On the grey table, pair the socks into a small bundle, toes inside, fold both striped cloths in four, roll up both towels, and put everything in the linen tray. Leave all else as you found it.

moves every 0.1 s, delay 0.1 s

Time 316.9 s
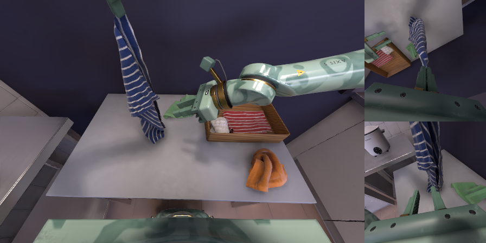C551 R498571321421557524529501596029e610520293 L469516340505592540430474567002e409503296 E500552

R499500504501497500500 L500498498501514506500e500496498
R499500504500498500500 L500499499500514506500
R499500505500498500500 L499499499500514506500
R499500505500497500500e496494501 L500499498501514506500e500498499
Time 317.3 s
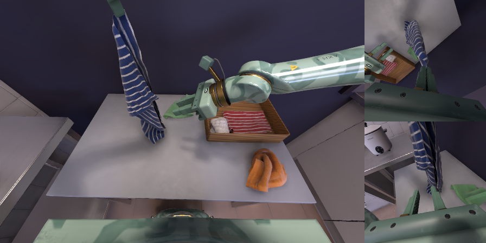C551 R498571324420556521526500597029e608518293 L470516339504591540448468579002e409503295 E500552

R499499505e497496501 L500498498501514506500
R499499503500498500500e500502501 L500498498501514506500
R499500503500497500500e501508503 L500499498500514506500
R500501503500497501500e502509502 L500499499500514506500e501499500
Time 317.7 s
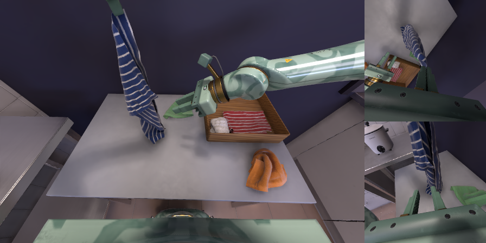C551 R497571326420556518522500597029e607517294 L469515339504591541468463587002e409503296 E500552

R500500502500498501500e502509501 L500498499501513506500
Re500506501 L500499499501508504500
R500499499500499500500
R500500500
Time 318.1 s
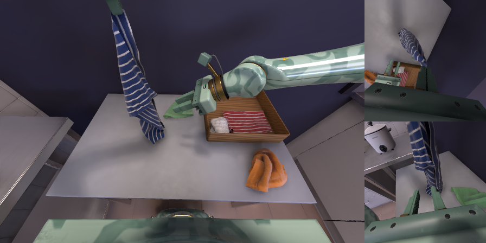C551 R497571327419556516519500598029e607521295 L469515339504591540487460591002e409503296 E500552

hold
L500499499
hold
hold
hold
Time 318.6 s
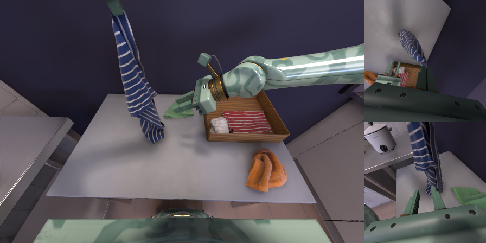C551 R497571327418556515519500598029e608522295 L470515339504591540487460591002e409503296 E500552

hold
hold
hold
hold
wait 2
